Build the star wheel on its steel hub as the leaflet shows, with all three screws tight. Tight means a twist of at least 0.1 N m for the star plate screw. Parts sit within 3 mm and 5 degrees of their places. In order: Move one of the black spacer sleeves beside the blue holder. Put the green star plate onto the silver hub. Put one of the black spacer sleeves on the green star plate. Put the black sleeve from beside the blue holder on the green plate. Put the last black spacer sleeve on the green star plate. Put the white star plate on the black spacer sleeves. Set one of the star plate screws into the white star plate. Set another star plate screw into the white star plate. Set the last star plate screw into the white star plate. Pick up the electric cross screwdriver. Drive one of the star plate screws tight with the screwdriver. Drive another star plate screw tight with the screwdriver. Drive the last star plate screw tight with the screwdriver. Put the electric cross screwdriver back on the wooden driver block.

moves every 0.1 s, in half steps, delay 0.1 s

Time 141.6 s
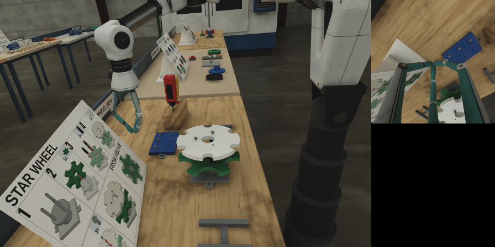C528 R450596434500600500597500524003t500492699i507504699m493504699e508495495

R617432436500494497500e514444508
R626460430500492497500
R630482428500492497500
R633504428
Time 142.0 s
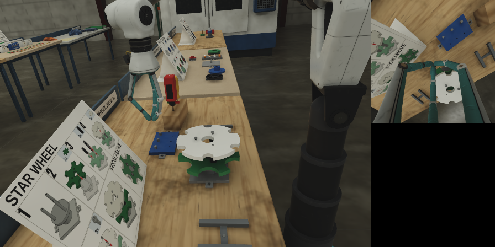C528 R469583424500600500596500527003t500492699i507504699m493504699e511484497

R631516426501494498500
R627526428500494500500
R621532434498492499500e482500451
R602538445498494499500e482506454
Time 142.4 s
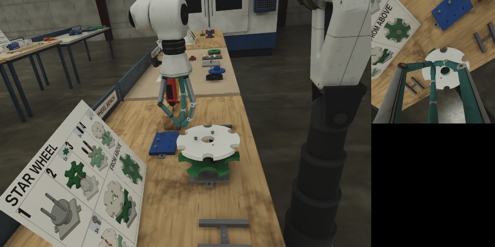C528 R492585411500600501595500531003t500492699i507504699m493504699e509482492

R578540456
R548542473
R522538487
R506526495500498500500i495494497
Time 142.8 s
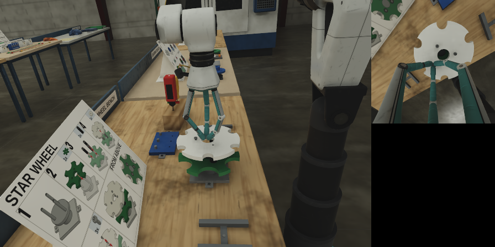C528 R507592403500600500594500534003t500492699i507504699m493504699e506483483

R501512498
hold
hold
hold
